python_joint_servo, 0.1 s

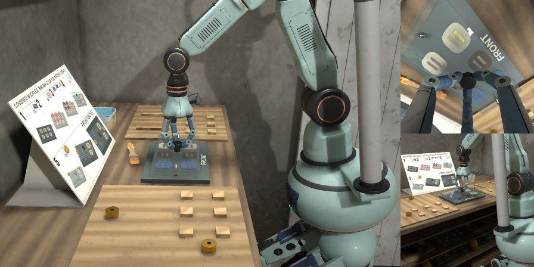R joints -2 9 114 0 46 -104, 397 18 68, -2 1 -100, -27 96 2, 24, tips 0 -18 146, 17 11 146, -19 11 146. Torso joints 150. Base. Camera 361 1170 539, -3 -93 -36, -100 2 3
arm.servo_j([-0.035, 0.155, 1.993, 0.008, 0.811, -1.811])
arm.gripper.move(0.024)
arm.move_thumb(0.000, -0.018, 0.146)
arm.move_index(0.017, 0.011, 0.146)
arm.move_middle(-0.019, 0.011, 0.146)
torso.move(0.150)
base.move(0.000, 0.000, 0.000)

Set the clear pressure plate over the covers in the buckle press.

arm.servo_j([-0.033, 0.155, 1.994, 0.011, 0.811, -1.815])
arm.gripper.move(0.021)
arm.move_thumb(0.000, -0.020, 0.146)
arm.move_index(0.018, 0.012, 0.146)
arm.move_middle(-0.020, 0.012, 0.146)
